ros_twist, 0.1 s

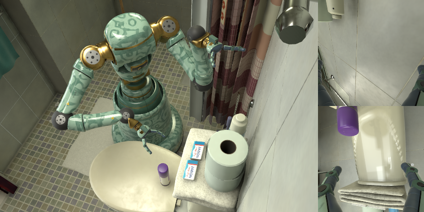R 428 -71 249, 76 39 -51, -44 90 3, 80, tips 0 -45 96, 0 45 97. L 453 217 619, 98 15 9, -15 99 -8, 83, tips 0 64 87, 0 -64 87. Camera 951 -214 1284, -55 18 -82, 43 90 -9

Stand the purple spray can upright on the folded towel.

right_twist: {linear: {x: -0.020, y: -0.085, z: -0.206}, angular: {x: -0.12, y: 0.21, z: -0.14}}
right_gripper: {position: 0.080}
right_thumb: {thumb_x: 0.000, thumb_y: 0.000, thumb_z: 0.000}
right_index: {index_x: 0.000, index_y: 0.000, index_z: 0.000}
left_twist: {linear: {x: 0.000, y: 0.000, z: 0.000}, angular: {x: 0.00, y: 0.00, z: 0.00}}
left_gripper: {position: 0.083}
left_thumb: {thumb_x: 0.000, thumb_y: 0.000, thumb_z: 0.000}
left_index: {index_x: 0.000, index_y: 0.000, index_z: 0.000}
